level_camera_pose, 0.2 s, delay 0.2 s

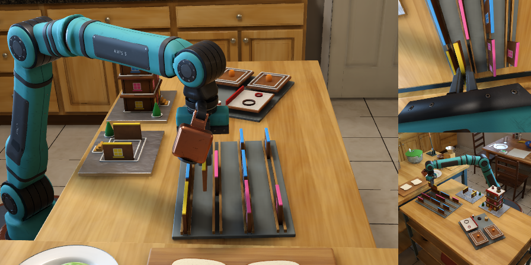R -16 590 1033, 0 100 0, 100 0 -3, 8. Base. Camera 1597, -2 45 89, 100 5 0
R496647508500600500600500497008 B500500500

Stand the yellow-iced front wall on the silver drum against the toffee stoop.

R474641533500600500600500495009
